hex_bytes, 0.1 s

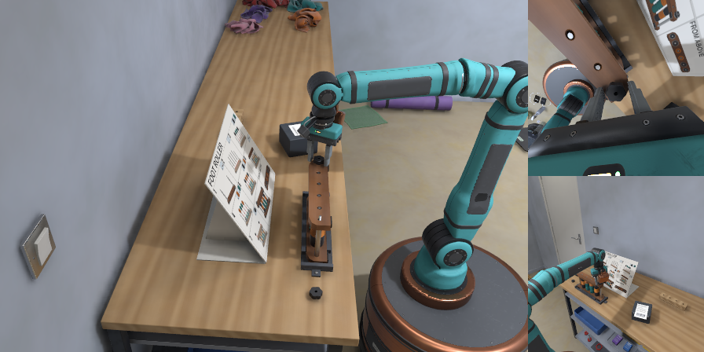R 164 806 1213, 0 100 0, -88 0 48, 42. Base. Camera 1824, 0 58 81, 100 0 0

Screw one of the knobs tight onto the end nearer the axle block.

8008008008048035749E8800800800
